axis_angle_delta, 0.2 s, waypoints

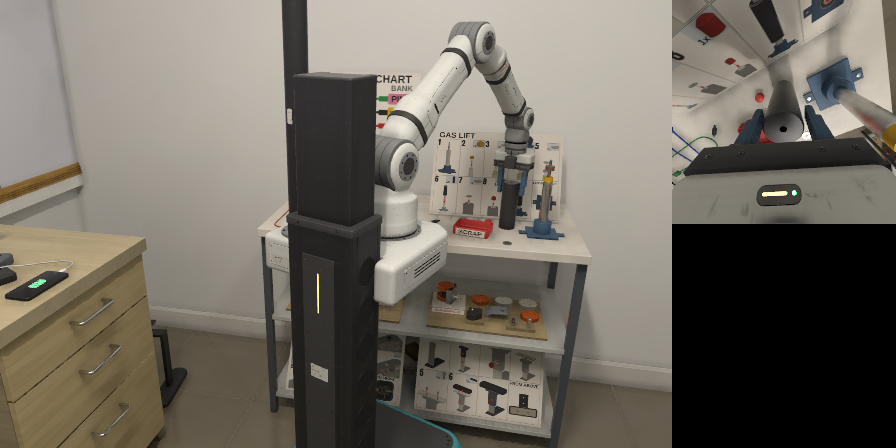R 663 -98 124, 0 1 -100, -2 -100 -1, 58. Base. Camera -992 -608 606, 76 55 -34, 58 -81 0

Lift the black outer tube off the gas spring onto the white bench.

position: -0.1 0.0 0.0; rotation: 0.59 -0.76 0.27 0.1; gripper: 6.4
base: -0.1 0.0 0.1
